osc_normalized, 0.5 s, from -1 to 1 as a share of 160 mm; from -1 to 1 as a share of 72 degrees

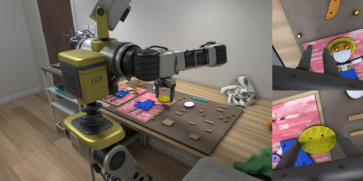R 373 -41 70, -1 -1 -100, 8 -100 0, 83. L 450 338 69, -1 0 -100, -38 -92 1, 25. Base. Camera -427 -668 555, 63 67 -40, 72 -70 -3

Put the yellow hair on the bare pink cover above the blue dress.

[0.222, 0.487, -0.064, 0.000, 0.000, 0.000, -0.42, 0.150, 0.260, -0.055, -0.003, -0.003, 0.145, 0.55, 0.000, 0.000, 0.000]
